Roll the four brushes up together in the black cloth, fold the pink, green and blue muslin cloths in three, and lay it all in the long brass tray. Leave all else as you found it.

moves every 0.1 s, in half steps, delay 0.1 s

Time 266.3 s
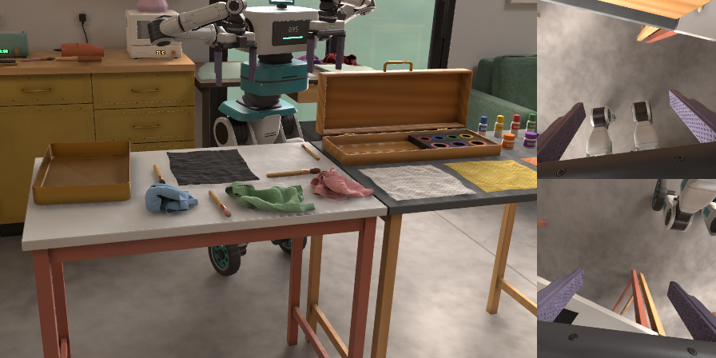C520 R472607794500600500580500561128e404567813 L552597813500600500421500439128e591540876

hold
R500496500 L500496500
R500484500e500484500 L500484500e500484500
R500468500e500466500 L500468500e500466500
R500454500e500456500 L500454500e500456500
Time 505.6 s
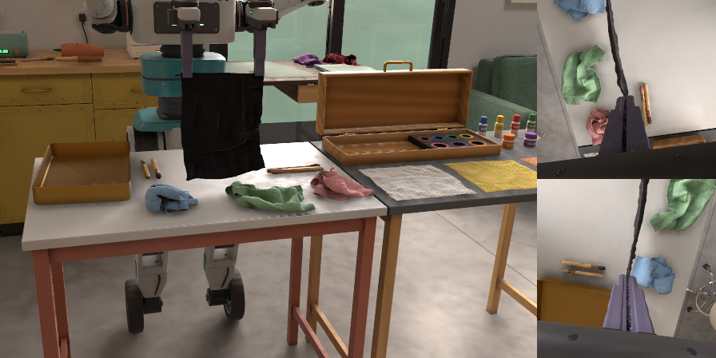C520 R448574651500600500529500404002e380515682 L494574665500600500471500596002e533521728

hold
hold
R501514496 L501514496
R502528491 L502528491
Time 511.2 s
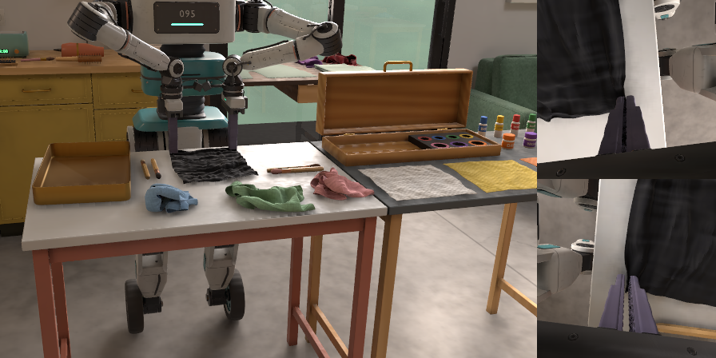C520 R427648720500600500529500404007e379544675 L473648734500600500471500596007e545558734

R500500500500500500507 L500500500500500500508
hold
hold
hold
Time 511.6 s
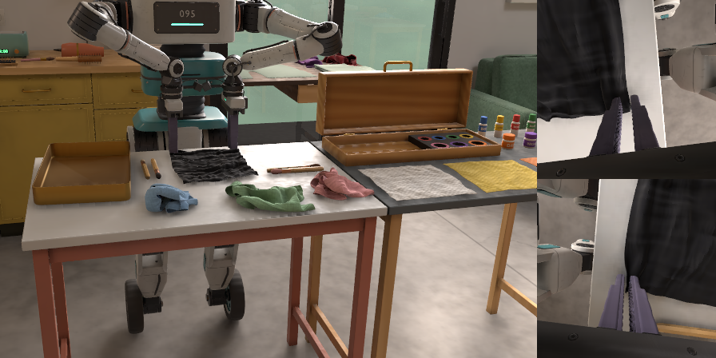C520 R427648720500600500529500404014e379544675 L473648734500600500471500596015e545558734

R500500500500500500508 L500500500500500500508
hold
hold
hold
R500494500 L501494502
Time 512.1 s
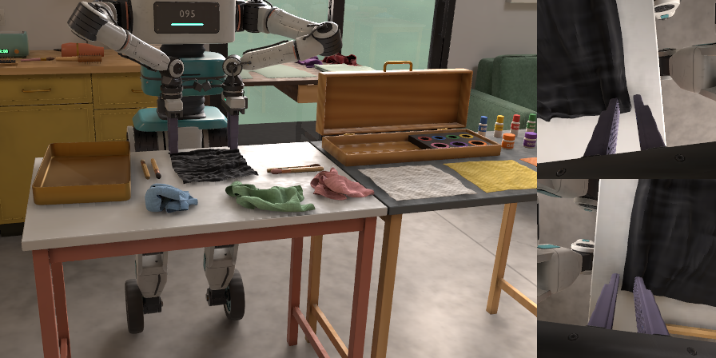C520 R427648720500600500529500404022e379544675 L473648734500600500471500596023e545558734

R499484504 L499484504
R498472507500500500504 L500472506500500500504
R498462507 L500464506
R499454498500494500508e491460505 L502458499500500500508
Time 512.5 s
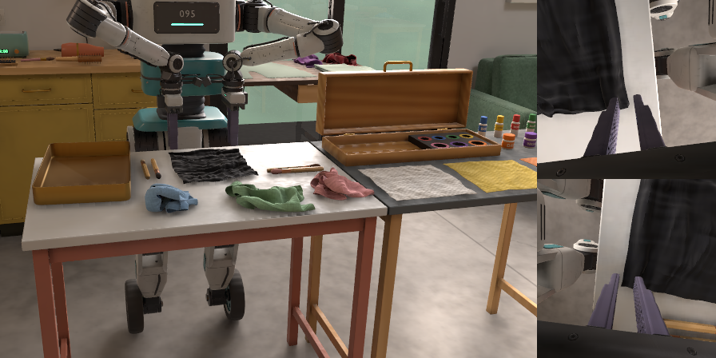C520 R427642721500600500529500404024e378540675 L473642735500600500471500596027e545555734

R500452484500482500500e483448507 L511454487
R501448465500474500505e465450507 L525452469500500500505
R500444446500472500500 L539452452
R499444432500472500504 L549452442500500500504
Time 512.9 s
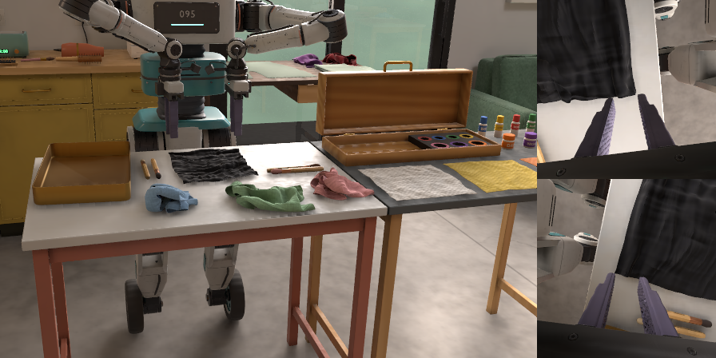C520 R427631714500600500544500410035e370529677 L478632729500600500471500596036e550546740

R498448424500472500500 L557454433
R495458427501470502505 L560464430500500500505
R493470434501470502500 L561474432e517482533
R491482444498470501503 L560486437e510486522
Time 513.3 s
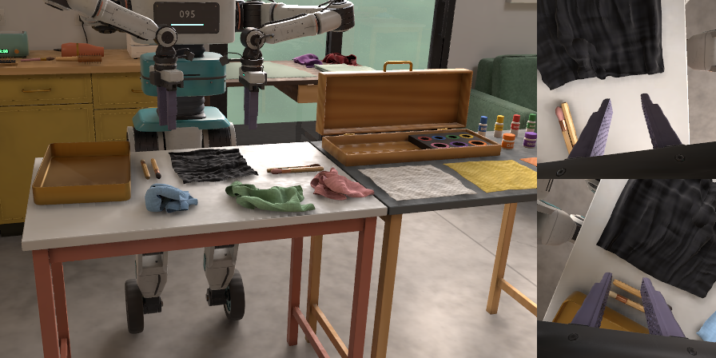C520 R426621698500600501563501422044e358525679 L491623714499600500471500596045e556541749

R488494454498468501500 L559496443
R485500459500466500504 L558504447
R483504461500466500500 L559510449
R483504465498466501503e478502504 L561516451
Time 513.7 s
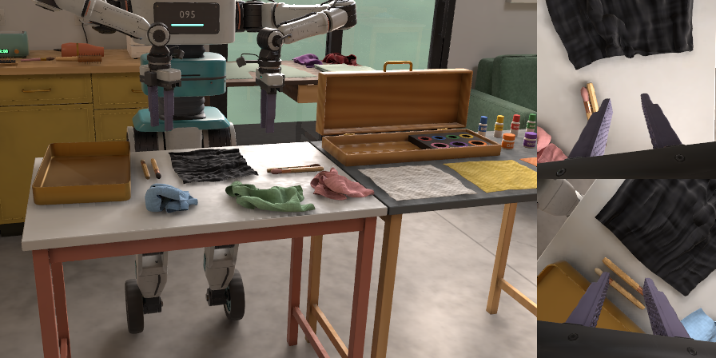C520 R422620689500600501580500440051e352527680 L504624702500600500471500596045e558541752

R479506468498466501500e481502505 L563520450
R478508471500466500504 L566526451
R476512473500466500500 L566534451
R480510480500474500500 L552530461
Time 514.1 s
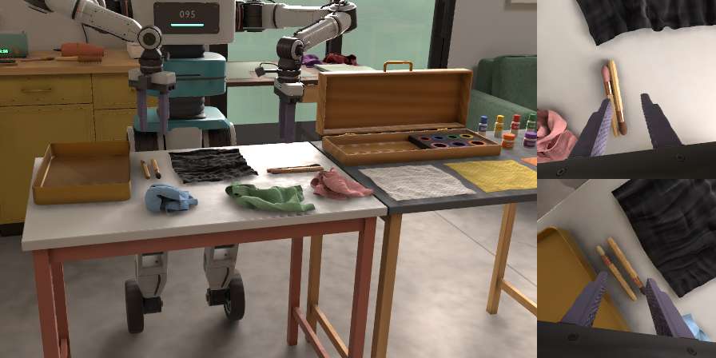C520 R417623682500600501594500466058e347528681 L520630690500600500471500596045e558544752

R492504492498488501500 L524516483
L505502497
hold
R500500500
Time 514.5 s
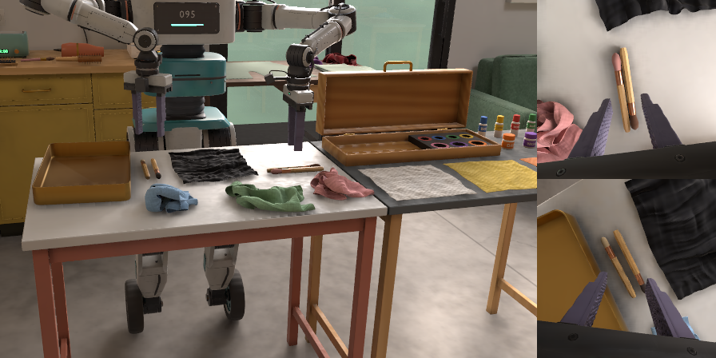C520 R416623681500600500595500468058e346529682 L522631689500600500471500596045e558545752

R500508500500492500500 L502508499
R498518501500480500500 L504520501
R496526501500472500500 L507530502
R496530501500468500500 L507532502502502499500
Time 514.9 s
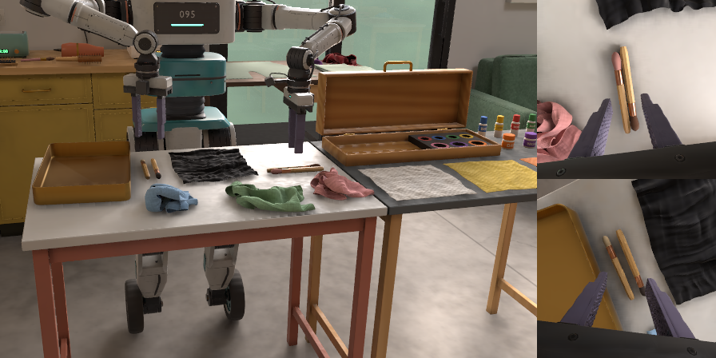C520 R416626681500600500598500481058e346531681 L523635689500600500471500596045e558547752

R497530503500468500500 L504530501e497506495
R499528502500468500500 L502528501e499502498
R498528501500468500500 L502528499
R498530501500468500500 L502530499
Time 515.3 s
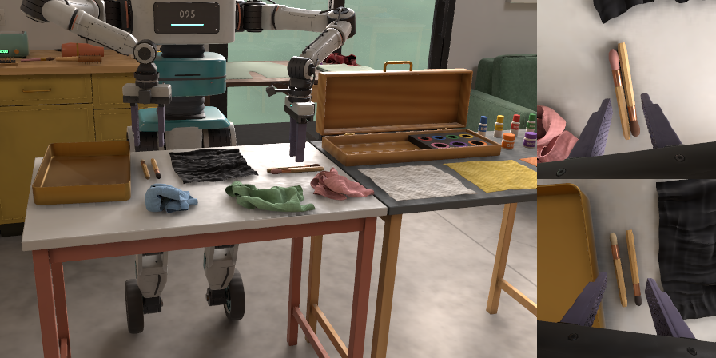C520 R415633682500600500600500506058e347534680 L523642689500600501472499596045e557548751

R498530501500468500500 L500528500
R498530501500470500500e509508495 L500528500
R500532500500476500500 L500524500
R502534499 L500520500
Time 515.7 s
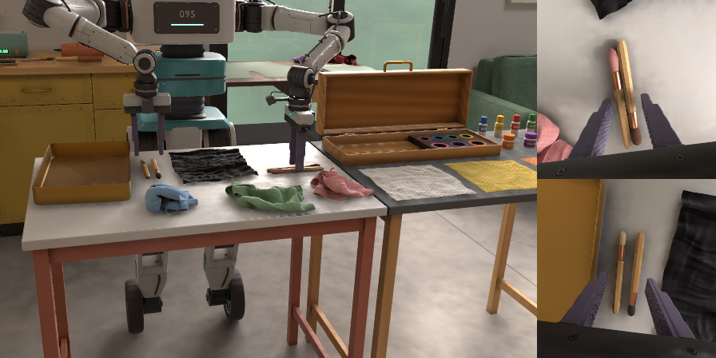C520 R415640682500600500596500528058e349537679 L523648689500600501472500596045e556551749

R500536500 L500512500
R500536500
R500532500
R498524501
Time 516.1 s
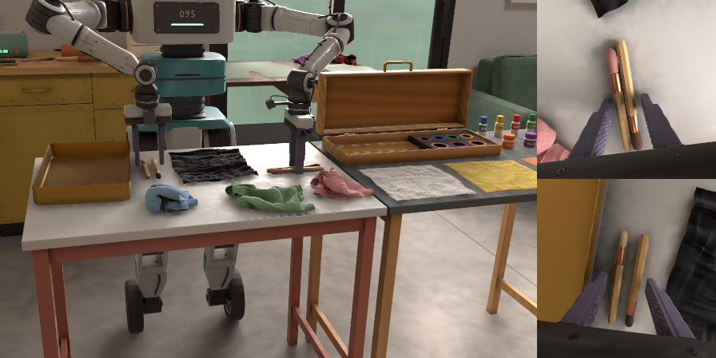C520 R415648682500600500596500529058e351542678 L523649689500600500472500596045e556552749

R500516500
R500506500
hold
hold
R500500500500500500496
